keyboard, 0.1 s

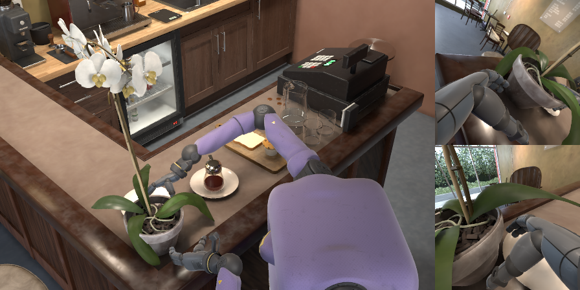R -220 1165 1255, -4 70 -71, -100 3 9, 83, tips 17 -11 104, 26 92 107, 7 92 107. L -115 1158 1058, -16 33 93, 92 -29 26, 83, tips 17 11 104, 26 -92 107, 7 -92 107. Camera 1237, -1 59 81, 100 2 0

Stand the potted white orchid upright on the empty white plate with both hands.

R> index 0 -2 0
